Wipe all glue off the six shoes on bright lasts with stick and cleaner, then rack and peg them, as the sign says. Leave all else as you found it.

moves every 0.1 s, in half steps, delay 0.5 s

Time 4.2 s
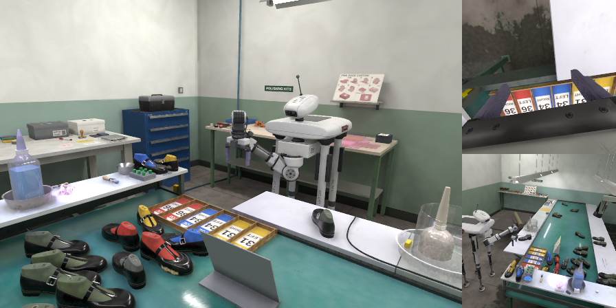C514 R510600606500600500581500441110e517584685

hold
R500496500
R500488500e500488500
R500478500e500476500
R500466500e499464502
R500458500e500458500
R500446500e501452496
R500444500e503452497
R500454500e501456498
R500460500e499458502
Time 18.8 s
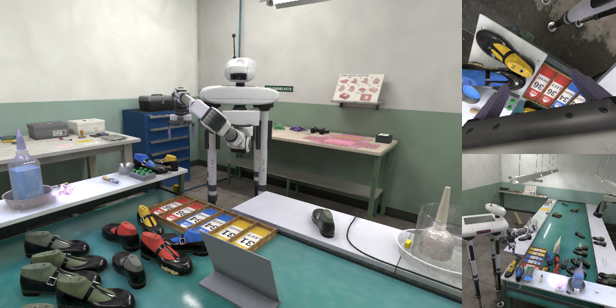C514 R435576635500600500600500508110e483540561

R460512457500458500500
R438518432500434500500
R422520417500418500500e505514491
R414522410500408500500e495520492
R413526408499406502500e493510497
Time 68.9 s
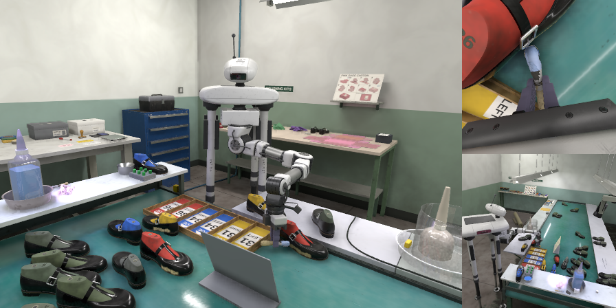C514 R545651498502600492523492403014e587591583

R494498511
R495500507
hold
hold
R469500525
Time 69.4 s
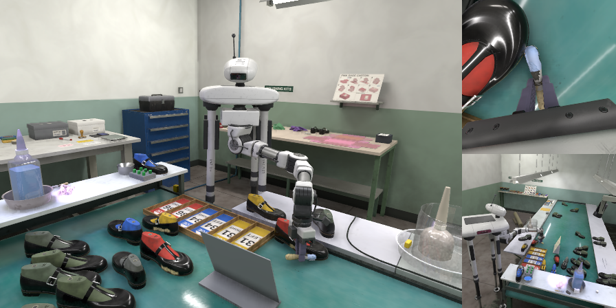C514 R564652479501600493523493403014e578590572

R440498552e526514533
R433498571e530514539
R443498577
R450498575
R454500570
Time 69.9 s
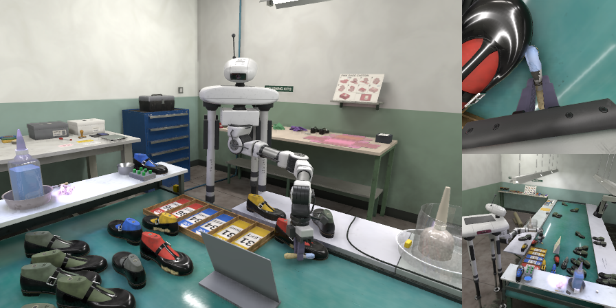C514 R563652480502600492523492403014e580590574

R466502545
R484504509
R524506447
R566506397
R602504393
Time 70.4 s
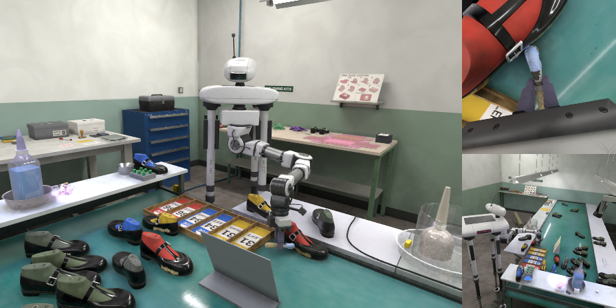C514 R547650496502600490521490403014e586592582

R613502421
R570500467
R511500504
R462500533
R442500551
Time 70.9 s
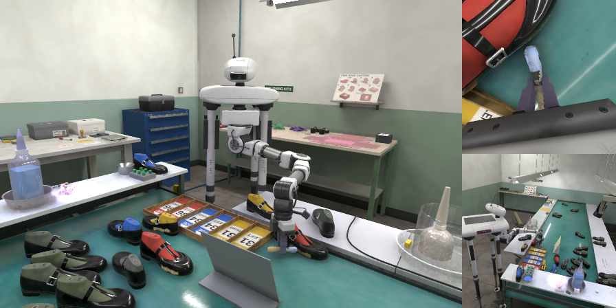C514 R552652487501600493523493403014e583592578

R439500567
R444498575
R450498575
R454500570
R466502545
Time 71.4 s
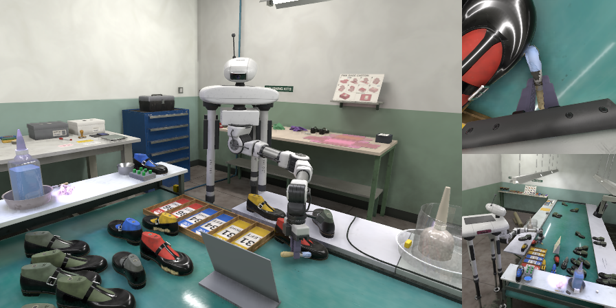C514 R561651482502600491522491403014e581591575

R484504509
R526506448
R566506397
R602504393
R610502422
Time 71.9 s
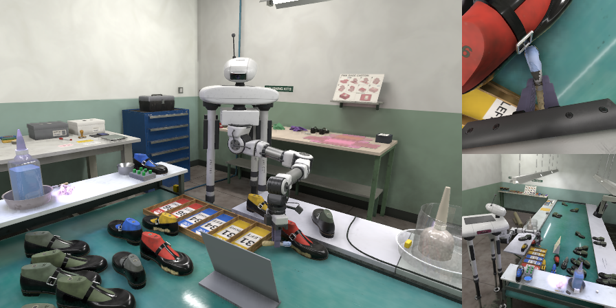C514 R545650499501600490521490403014e587592584

R570498467
R513498505
R464500533
R442500551
R437500566e526510533
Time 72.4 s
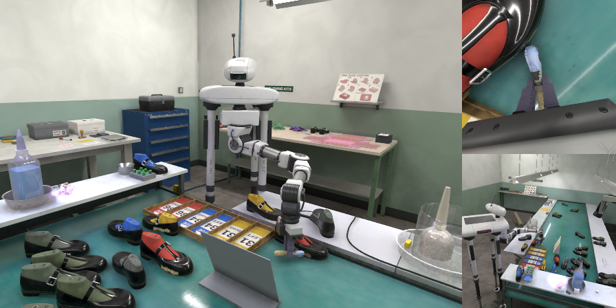C514 R558652482501600493523493403014e581591575

R444498575e527510536
R450498575e526512538
R454500570
R466502545
R484504509
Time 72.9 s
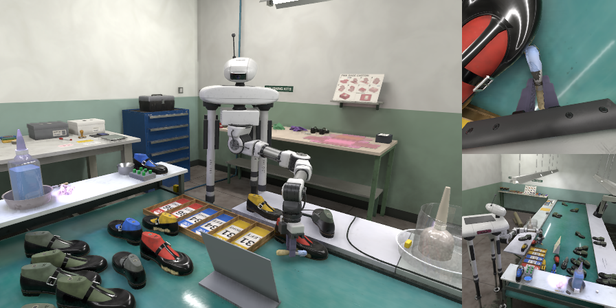C514 R555651486502600490521490403014e582590577

R526506448
R566506397
R602504393
R610502422
R570498467
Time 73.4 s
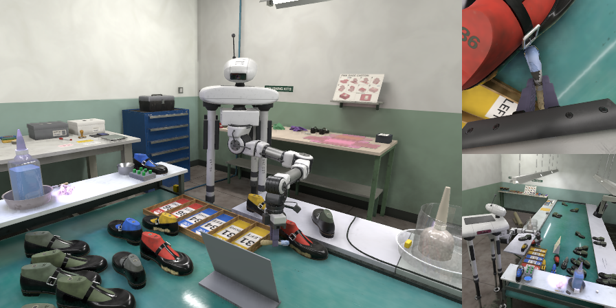C514 R544651500502600491522491403014e588592584

R513498505
R464500533
R442500551
R437500566
R444498575
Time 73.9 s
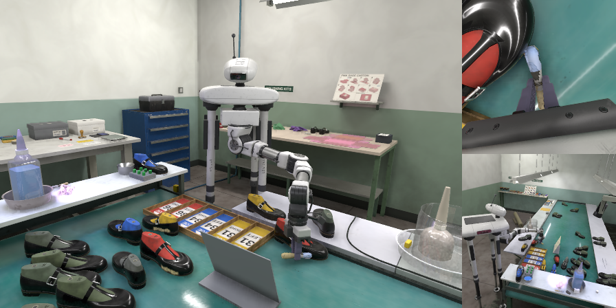C514 R563652480501600493524493403014e579591574

R450498577
R454502572
R466502545
R481502516504498500500
R499494491506518500500
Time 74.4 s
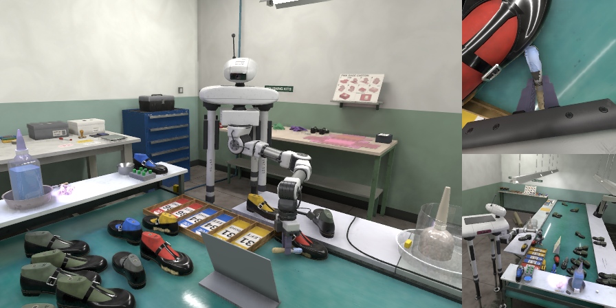C514 R554651488502599490521490403014e584591579

R514482475506542500500
R527472463506566500500
R533466457504580500500
R537464454505584498500
R535466458505580498500
